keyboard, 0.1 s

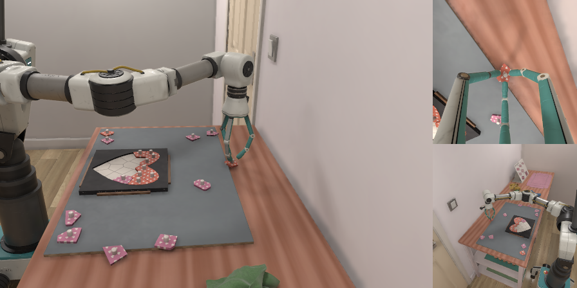R 72 499 997, 0 100 0, 57 0 -82, 24, tips 0 -18 199, 16 9 199, -17 10 199. Base. Camera 535, 2 42 91, 100 -4 0

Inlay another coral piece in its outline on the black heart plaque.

> f2 x8 thumb 0 1 0 index -1 -1 0 middle 1 -1 0
